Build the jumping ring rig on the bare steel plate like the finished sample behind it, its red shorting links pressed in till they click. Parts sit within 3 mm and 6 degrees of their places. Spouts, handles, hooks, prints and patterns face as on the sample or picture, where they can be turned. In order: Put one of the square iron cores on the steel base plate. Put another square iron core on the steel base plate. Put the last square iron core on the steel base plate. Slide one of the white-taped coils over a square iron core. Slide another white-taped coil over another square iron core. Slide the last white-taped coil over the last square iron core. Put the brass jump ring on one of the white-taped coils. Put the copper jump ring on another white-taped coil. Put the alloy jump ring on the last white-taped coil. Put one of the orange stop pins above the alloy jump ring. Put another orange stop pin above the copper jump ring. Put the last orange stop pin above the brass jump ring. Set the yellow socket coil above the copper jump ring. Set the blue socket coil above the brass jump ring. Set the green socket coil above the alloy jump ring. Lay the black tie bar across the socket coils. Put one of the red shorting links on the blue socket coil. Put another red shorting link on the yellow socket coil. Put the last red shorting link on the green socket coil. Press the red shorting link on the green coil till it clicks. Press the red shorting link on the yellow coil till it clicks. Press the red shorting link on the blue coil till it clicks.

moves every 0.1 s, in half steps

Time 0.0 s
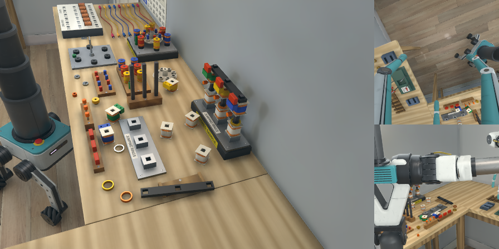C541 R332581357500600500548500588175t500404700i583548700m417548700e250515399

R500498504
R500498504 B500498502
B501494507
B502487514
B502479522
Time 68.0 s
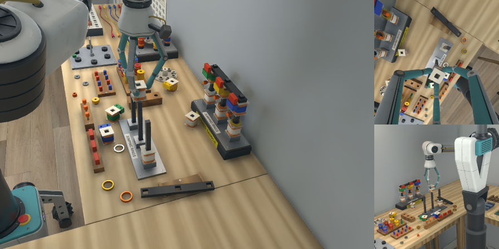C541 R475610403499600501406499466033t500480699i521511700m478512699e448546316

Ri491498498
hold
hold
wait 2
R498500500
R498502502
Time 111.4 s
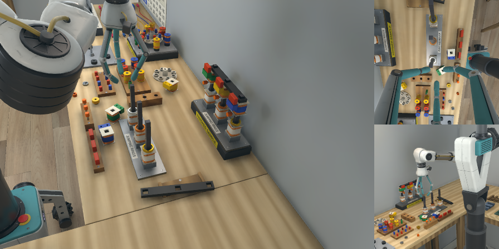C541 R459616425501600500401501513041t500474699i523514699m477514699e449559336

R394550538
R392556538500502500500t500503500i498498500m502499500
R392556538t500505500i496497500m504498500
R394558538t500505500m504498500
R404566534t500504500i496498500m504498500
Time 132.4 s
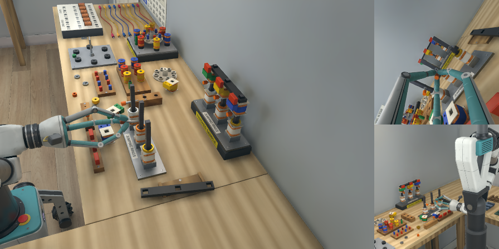C541 R464636399592504538496600499003t500494699i506503699m491506699e421577308

Ri493498498m510494496
hold
Rm509494496
hold
R492498500t500503499i495499498m507495497
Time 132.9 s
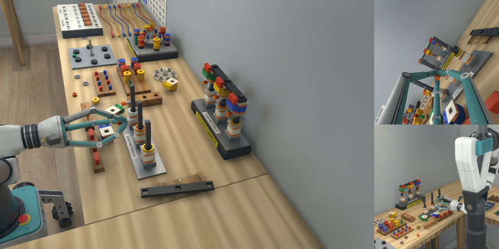C541 R463636399592504538496600499002t500494699i505503699m491506699e421577307

R484496496
R476498496
R474500498m507494497
R476502502
hold
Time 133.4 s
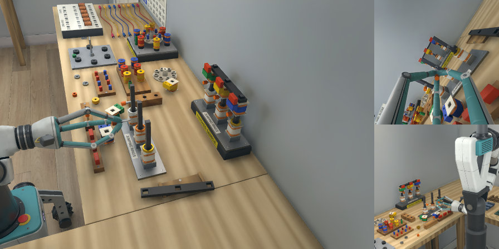C541 R459637398592504538496600499003t500494699i506504699m491505699e420578307

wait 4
R498498502
hold
Ri495500499m509494496
hold
hold
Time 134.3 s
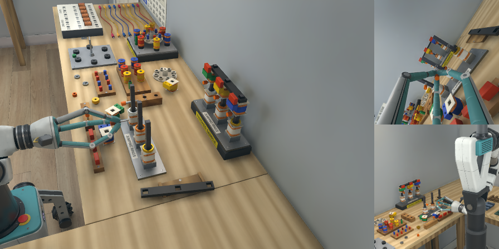C541 R459637399592504538496600499003t500494699i506504699m491505699e419579307

hold
R504496500
R508496500500500498500
R512494500502502498500
R512494502
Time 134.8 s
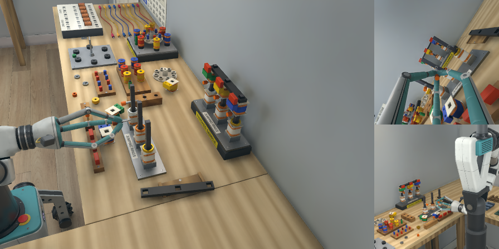C541 R460637398593503538497600499003t500494699i506504699m491505699e420578307

R512494502502502498500
R510494502
R510496500
R508496502
hold
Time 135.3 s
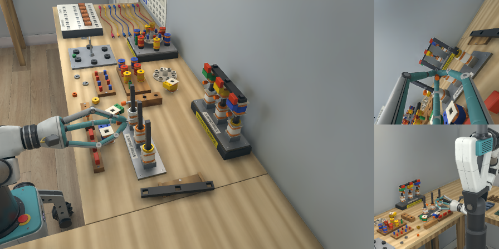C541 R463636399593503537497600500003t500494699i506504699m491505699e420578307

R502498504
R502498502
R502498504
R504496502
R504498504
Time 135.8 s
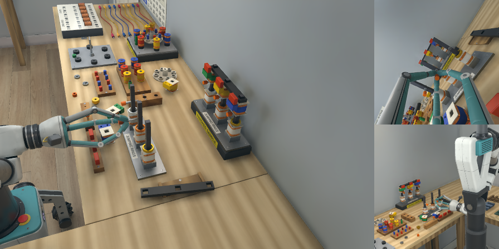C541 R464636399593503537497600500003t500494699i506504699m491505699e421578308

R506498504
R508498506
R510496506
R512496506
R512498506
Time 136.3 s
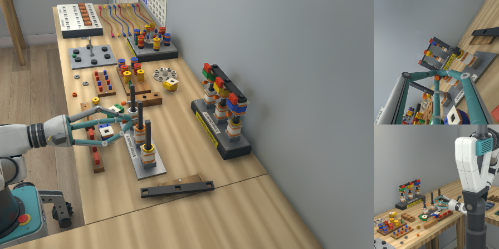C541 R467636400593503537497600500003t500494699i506504699m491505699e421577308

R512498506
R510498506
R510498506
R510498506
R510498504
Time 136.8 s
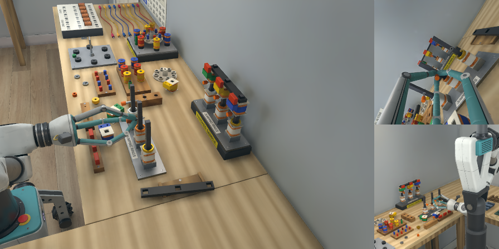C541 R469636401593503537497600500003t500494699i506504699m491505699e422577309

hold
hold
hold
Ri497499499m507496497
Rt500501500i499500500m503498499
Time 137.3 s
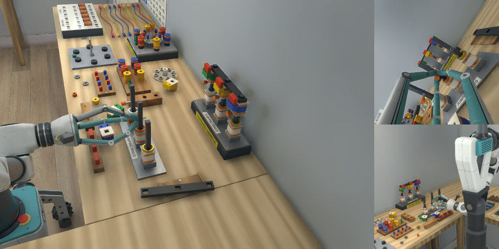C541 R470636401593503537497600500003t500494699i506504699m491505699e422577309

Rt500499500i500501500m499500500
Rt500499500i501501500m499500500
Rt500498500i502501500m499501500
Rt500497500i502501500m498501500
Rt500494500i505503500m496502500
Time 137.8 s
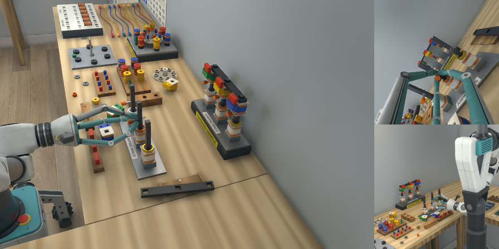C541 R470636401593503537497600500009t500491699i508506699m488507699e422577309

Rt500492500i507503500m494503500
Rm497502500
hold
Rt500499500
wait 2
R482496496498500502500
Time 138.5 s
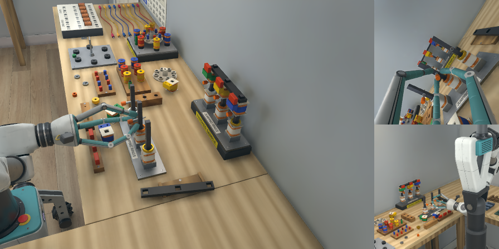C541 R470636401593503537497600500022t500483699i515508699m484509699e422577309

R466494490496500506500e498492488
R454492484492502518500
R454490484488502530500
R462490490484500538500
R472490496484500542500
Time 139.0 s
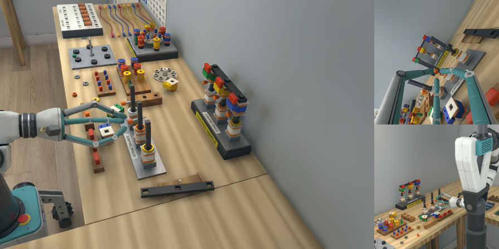C541 R462636398591522536479598492022t500483699i515508699m484509699e422573303

R478490504484500544500
R480490510482500544500
R476492516482498544500
R472492520482498544500e520468494
R470492524482500544500
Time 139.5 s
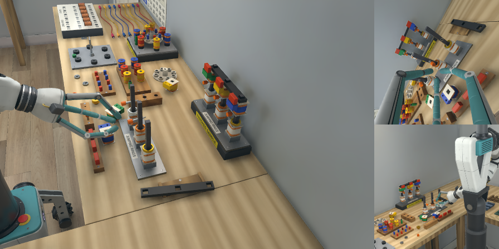C541 R457637400578554531449584480022t500483699i515508699m484509699e424566299

R468494528482500544500
R464496534482500544500
R462498538482500544500
R458502542482500544500
R458502546482500544500
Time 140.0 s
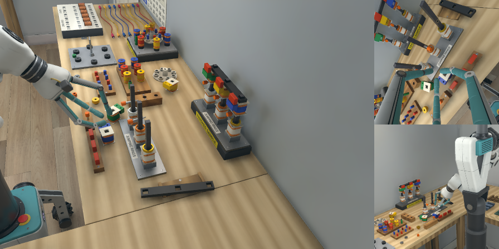C541 R448639407556580522426560471022t500483699i515508699m484509699e430565305

R458502546482500544500
R460502546482500544500
R464502544482500544500
R468502540482500544500
R472502538482500544500
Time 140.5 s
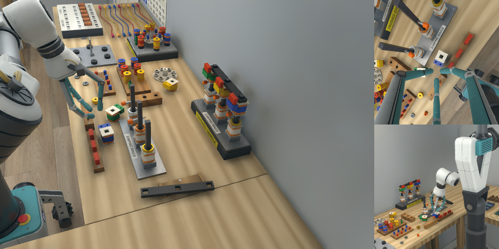C541 R439641415528595511411530465022t500483699i515508699m484509699e438566319

R472502536482500544500t500498500i502501500m499501500
R474504534484500542500
R476502530486500538500t500498500
R482502520490500528500
hold
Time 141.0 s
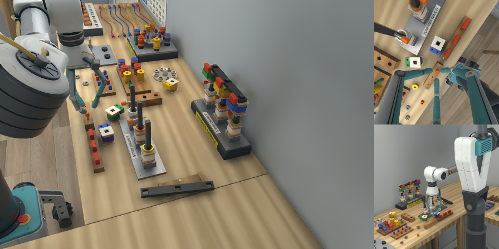C541 R433642421501600500407501463026t500481699i517509699m484510699e444565330

hold
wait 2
R498498502
hold
hold
R498512500
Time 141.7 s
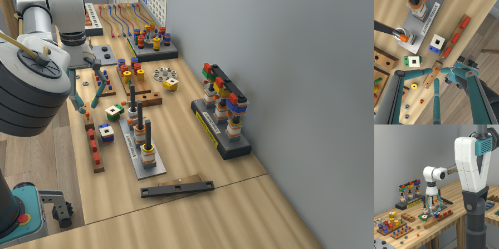C541 R433642421500600500407500463026t500481699i517509699m484510699e444565331

R496528500500502500500
R496536500
R496534502
R498520502
R498510502
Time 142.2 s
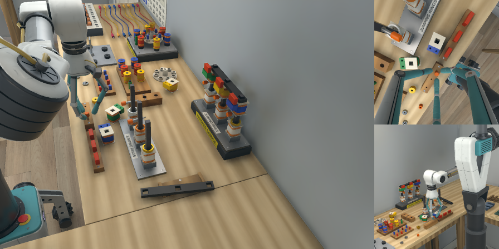C541 R432648421500600500407500464026t500481699i517509699m484510699e443568331

hold
Rt500502500i498499500m501499500
Rt500504500i496498500m503498500
Rt500504500i496498500
Rt500504500i496498500m503498500
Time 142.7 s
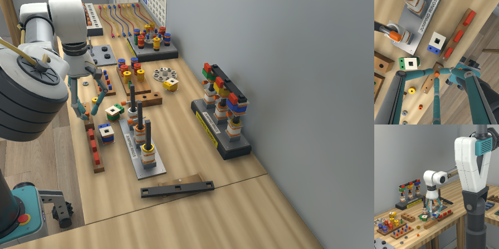C541 R433649421500600500407500464019t500484699i513508699m486508699e443568331

Rt500504500i496498500m503498500
Rt500504500i496498500m503498500
Rt500504500i496498500m503498500
Rt500505500i500499500m503498500
Rt500499500m499500500
